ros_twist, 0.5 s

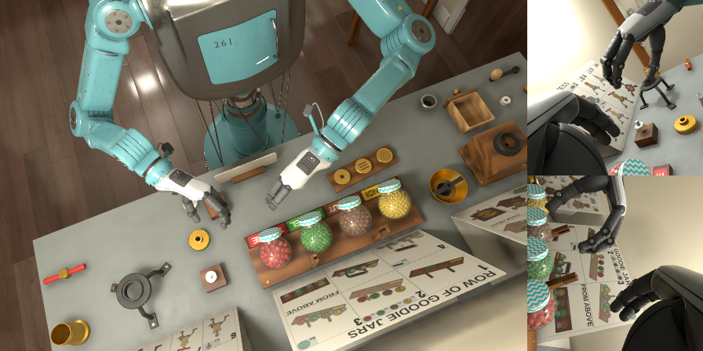R 509 -223 1043, 65 3 -76, 51 73 46, 68, tips 15 5 124, 21 89 126, 4 88 126. L 503 -49 1023, 3 -37 -93, -46 82 -34, 68, tips 15 -5 124, 21 -88 125, 5 -88 125. Base. Camera 754 -146 1853, -34 8 -94, 37 93 -6

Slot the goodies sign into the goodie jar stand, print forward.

right_twist: {linear: {x: 0.000, y: 0.000, z: 0.000}, angular: {x: 0.00, y: 0.00, z: 0.00}}
right_gripper: {position: 0.069}
right_thumb: {thumb_x: 0.000, thumb_y: 0.000, thumb_z: 0.000}
right_index: {index_x: 0.000, index_y: 0.000, index_z: 0.000}
right_middle: {middle_x: 0.000, middle_y: 0.000, middle_z: 0.000}
left_twist: {linear: {x: 0.000, y: 0.000, z: -0.001}, angular: {x: 0.00, y: 0.01, z: 0.00}}
left_gripper: {position: 0.068}
left_thumb: {thumb_x: 0.000, thumb_y: 0.000, thumb_z: 0.000}
left_index: {index_x: 0.000, index_y: 0.000, index_z: 0.000}
left_middle: {middle_x: 0.000, middle_y: 0.000, middle_z: 0.000}
cmd_vel: {linear: {x: -0.004, y: -0.006}, angular: {z: 0.000}}
